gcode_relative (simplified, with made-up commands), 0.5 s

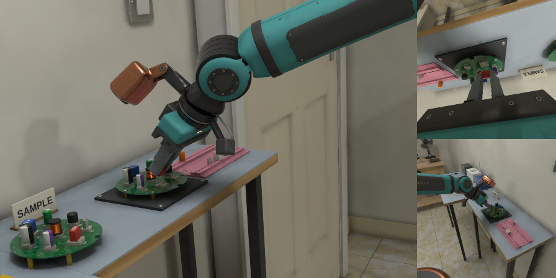R 652 96 62, 64 -6 -77, 9 100 0, 17. Camera 151 875 342, 44 -86 -25, -89 -44 -7

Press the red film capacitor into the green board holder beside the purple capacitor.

G91 G1 X1.8 Y-0.6 Z-19.3 A0.0 B0.0 C0.0 S0.3
